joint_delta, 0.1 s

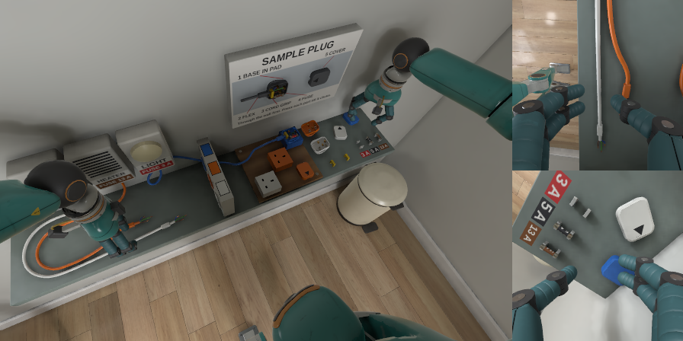R joints 74 66 -67 65 88 -80 -32, 564 -432 49, 6 -3 -100, 69 73 2, 48, tips 0 -33 145, 12 32 146, -12 32 147. L joints 110 69 -121 101 -69 59 44, 438 296 50, -9 -1 -100, 99 6 -9, 30, tips 0 24 146, 12 -23 147, -12 -23 147. Torso joints 481. Base. Camera 212 94 633, 43 -21 -88, -35 -93 5

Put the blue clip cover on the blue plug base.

R500495504488502502401499t500499500i500499500m500500500 L501501500500500500500501t500500500i500500500m500499500
